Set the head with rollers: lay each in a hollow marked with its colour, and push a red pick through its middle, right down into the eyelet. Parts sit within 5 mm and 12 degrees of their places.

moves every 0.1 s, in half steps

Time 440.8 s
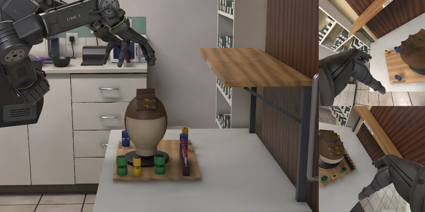C512 R478553659500600500590500543081t513490603i518589604m503590605r489590602l476588586e393533621 L455567764500600500410500457080t513510603i518411604m503410605r489410602l476412586e378512805

R496498501 L498498502
R496492501 L498494502
R498478502e502482500 L496480501e500482500
R498460502e502464500 L496462501e500464500
R498448502e500450500 L496448501e500448500
R496450501e500448498 L496448501e502446498
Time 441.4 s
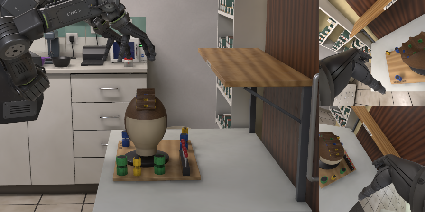C512 R479548659500600500590500543081t513490603i518589604m503590605r489590602l476588586e393528621 L455562764500600500410500457080t513510603i518411604m503410605r489410602l476412586e378507805

R496462501e500460498 L498462502e502458498
Le502476498
hold
hold
hold
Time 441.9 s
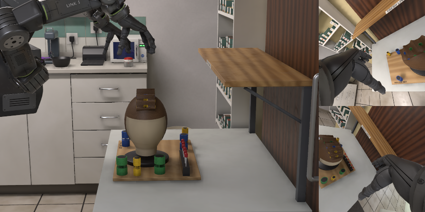C512 R478544659500600500590500543081t513490603i518589604m503590605r489590602l476588586e393523621 L456558764500600500410500457080t513510603i518411604m503410605r489410602l476412586e378502805

hold
B500500499
B501497489
B503492472
B504487456
B504485450
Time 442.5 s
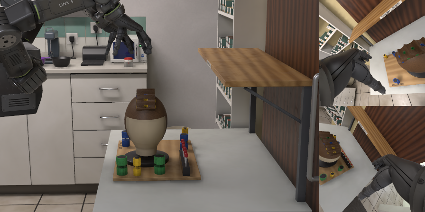C512 R475543649500600500593500537081t513490603i518589604m503590605r489590602l476588586e388523617 L460557756500600500407500463080t513510603i518411604m503410605r489410602l476412586e386502801

B503486455
B502491471
hold
hold
hold
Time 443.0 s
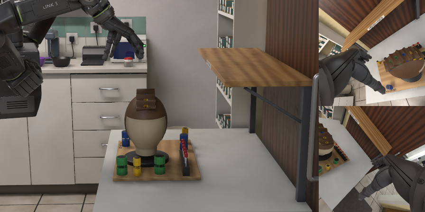C512 R471544635500600500596500528081t513490603i518589604m503590605r489590602l476588586e380523611 L465557742500600500404500472080t513510603i518411604m503410605r489410602l476412586e395502795

hold
hold
hold
hold
L494498504
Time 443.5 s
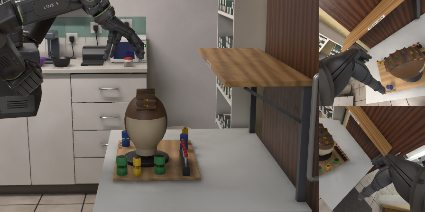C512 R471544634500600500596500528081t513490603i518589604m503590605r489590602l476588586e380523611 L465558742500600500404500471080t513510603i518411604m503410605r489410602l476412586e395502795

hold
hold
hold
hold
Li499500500m500504500r500501500
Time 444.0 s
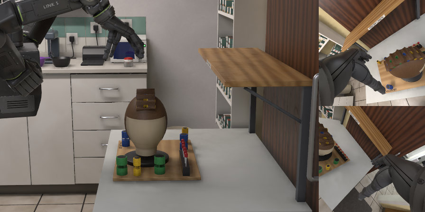C512 R471544635500600500596500528081t513490603i518589604m503590605r489590602l476588586e380523611 L465557742500600500404500471080t513510603i518411604m503410605r489410602l476412586e395502795

Li498500500m500524497r500515501l500505502
Li496500500m501545480r500540492l503528506
Li496500500m501545466r502553468l506550491
Lm501527462r502538454l506548467
Lm500509476l502527462
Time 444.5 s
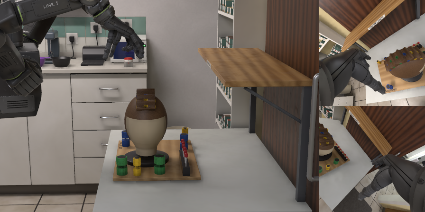C512 R471544635500600500596500528081t513490603i518589604m503590605r489590602l476588586e380523611 L465557742500600500404500471061t513510603i513412604m504462573r491465573l481463578e395502795

Lm501502490l501505473
Lm501500497l500498491
L498500504t500498501i500502501r500500498l501499496
L504508508498500498500t500493501i500508501m500500499
L512520516496498498500t500489501i500512501
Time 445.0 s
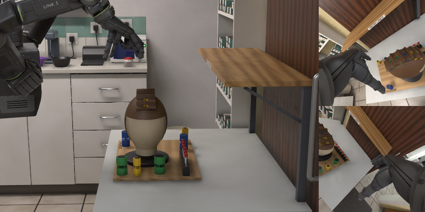C512 R471544635500600500596500528081t513490603i518589604m503590605r489590602l476588586e380523611 L465558742500600500404500471057t513509604i513416605m505463562r491466556l482467550e395502795

L530542528490496496500t500488501i500512500
L550562540486494494500i500511500
L572584556482494492500t500495499i500511500
L586600566480492492500t500496498i500505500e550552538
L596608572476492490500t500492499i500504500e556562540
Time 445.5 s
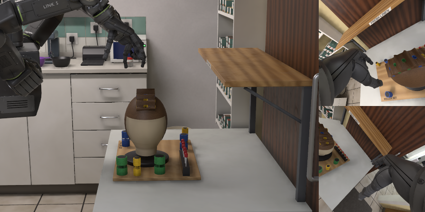C512 R471544635500600500596500528081t513490603i518589604m503590605r489590602l476588586e380523611 L476570750503600491405500468034t513495605i513433606m505463562r491466555l482467550e401509801

L602610574476492490500t500498500
L604610576476490488500t500493500i500512498m500500499r500500499l500500499e564596552
L604608578476490488500t500499500i500501500m500500501r501500500l500499500e564616558
L604608578476490488500t500496500m500500501e560628556
L604608578476490488500t500497500m500500501r500500501
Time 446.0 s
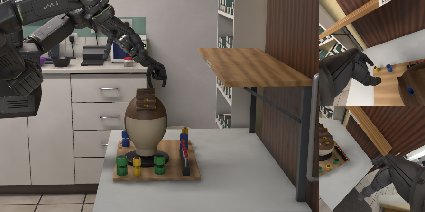C512 R471544635500600500596500528081t513490603i518589604m503590605r489590602l476588586e380523611 L497592764511596475407500462026t513489605i513437605m505463563r492466555l482467550e414527811

L602612576476490488500
L598616572478490488500l500501500
L588620564480490490500
L576620556482492490500e540610486
L558610542486494492500
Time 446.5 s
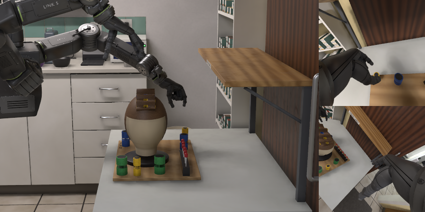C512 R471544635500600500596500528081t513490603i518589604m503590605r489590602l476588586e380524611 L517615777518591461410499457024t513486605i513436606m505463563r492466556l482467550e423551814

L540596532
L522570518494496496500
L510544510498498496500
L504522504
L500508502
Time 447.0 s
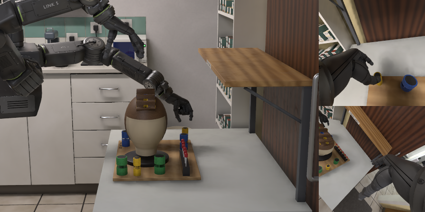C512 R471544635500600500596500528081t513490603i518589604m503590605r489590602l476588586e380524611 L523629781521588458411500455024t513486605i513436606m505463563r492466556l482468550e426563811

hold
hold
hold
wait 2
L494496502
hold
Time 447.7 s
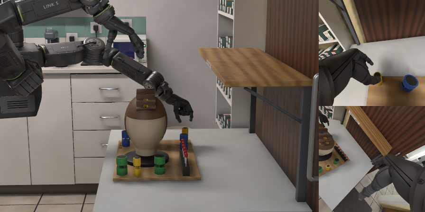C512 R471544635500600500596500528081t513490603i518589604m503590605r489590602l476588586e380524611 L523630781521588458411500455024t513486605i513436606m505463563r492466556l482468550e426563811

hold
hold
hold
L496510500
L496522500
L496540500
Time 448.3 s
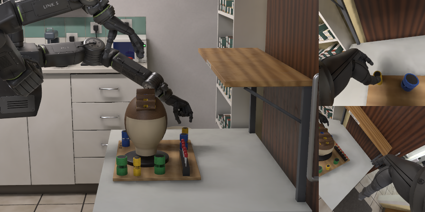C512 R471544635500600500596500528081t513490603i518589604m503590605r489590602l476588586e380524611 L522632781521588458411500455024t513486605i513436606m505463563r492466556l482468550e426564811

L496548500
L498544500
L498534502
L498518502
L496508502
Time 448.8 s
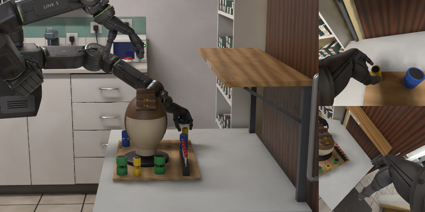C512 R471544635500600500596500528081t513490603i518589604m503590605r489590602l476588586e380524611 L522639781521588458411500455024t513486605i513436606m505463563r492466556l482468550e427569810

hold
L496500500
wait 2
Lt500494500i500506500
L498500500t500489500i500511500
Lt500496499i500504499m500500499r500500499
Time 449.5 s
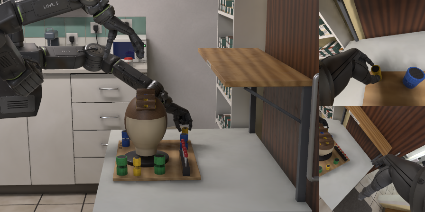C512 R471544635500600500596500528081t513490603i518589604m503590605r489590602l476588586e380524611 L522639781521588458411500455016t513481605i513441606m505463563r492466556l482468550e427569810

L498502500t500493498i500507498m500500497r500500498l500500498
L496500500t500499500i500503500m500500499r500499500l500499500
L496498500t500494499i500507499m500500499r500500499l500499499
L496490500i501507499m500500498r500500498l501499498
L496480500t500493499m500500497
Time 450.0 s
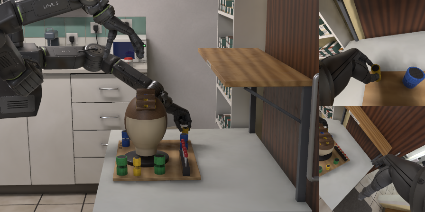C512 R471544635500600500596500528081t513490603i518589604m503590605r489590602l476588586e380524611 L522640780521588458411500455011t513478604i513445605m505463560r492466554l482467549e427570810

L496456498506506498500r500500498
L496430496514514496500m500500497r500500498l500500498
L494400488528528494500r500500498e496430504
L490378478540540490500m500500498r500500498l500500498
L484364466550550488500
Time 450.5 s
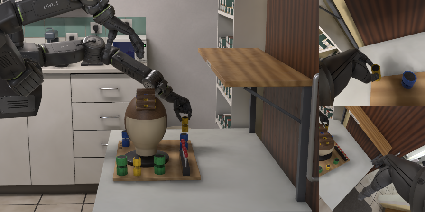C512 R471544635500600500596500528081t513490603i518589604m503590605r489590602l476588586e380523611 L522625779519592467406508467011t513478604i513445605m505463556r492466551l482466546e426559811

L478360456556556486500
L472360442558558486500e482402484
L466366432558560486500m500499499r500499499l500499499e482402474
L460374420560560486500
L456382412560558488500
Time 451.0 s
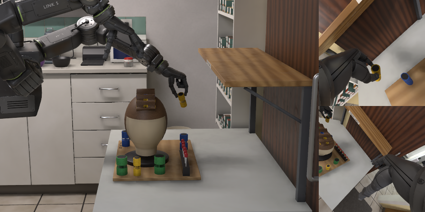C512 R471544635500600500596500528081t513490603i518589604m503590605r489590602l476588586e380524611 L517598768522598498403522512012t513478604i513445605m505462555r492466549l482466544e422540808

L452392404560558486500e486438468
L448400398558558488500e490456472
L444408394558560486500e494464470
L442414390558560486500
L438424384558560486500
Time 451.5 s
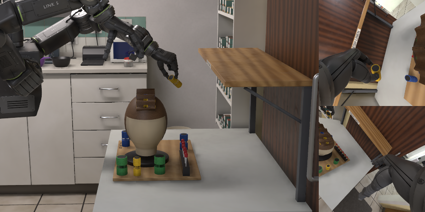C512 R471544635500600500596500528081t513490603i518589604m503590605r489590602l476588586e380523611 L508578749536590526420516558012t513478604i513445605m505462555r492466549l482465544e419528802

L434432380558558486500
L432442376558558486500
L428452376560558486500e488454420
L426466376560560486500
L422480376560560486500e502484426
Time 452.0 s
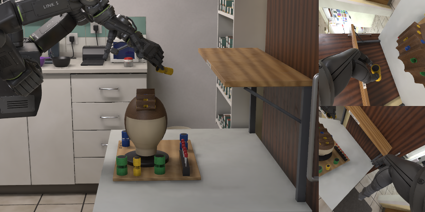C512 R471544635500600500596500528081t513490603i518589604m503590605r489590602l476588586e380523611 L495566724558571540451491587012t513478604i513445605m505462555r492466549l482465544e417519787

L420506382560560486500e520514440
L422530396560560486500e536540452
L430562426558558486500e546562472
L440584458554556488500e550578492
L456592490544546490500e550586514
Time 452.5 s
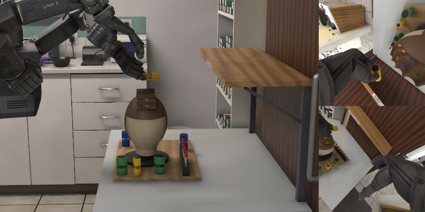C512 R471544635500600500596500528081t513490603i518589604m503590605r489590602l476588586e380523611 L482572705580547537485456589012t513478604i513445605m505462555r492466549l482465544e423526779

L472586512534536492500e544586526
L484564520520522494500e532572528
L490542518e520552524
L494522510504504498500t501494498r500499500e512532512
L496508506
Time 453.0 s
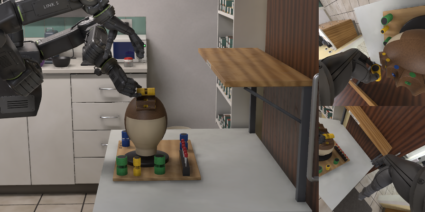C512 R471544635500600500596500528081t513490603i518589604m503590605r489590602l476588586e380523611 L479585707587539529498444582012t513478604i513445605m505462555r492465549l482465544e429539784

hold
hold
hold
hold
L496502502500500502500
L496508504500500504500e506520502
